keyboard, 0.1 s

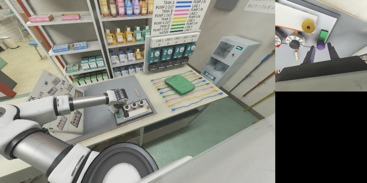R -147 565 346, -27 94 22, -63 0 -78, 41. Base. Camera 630, 0 73 68, 100 0 0

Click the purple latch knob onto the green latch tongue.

> d4 r15 w4 k1 l1 z39
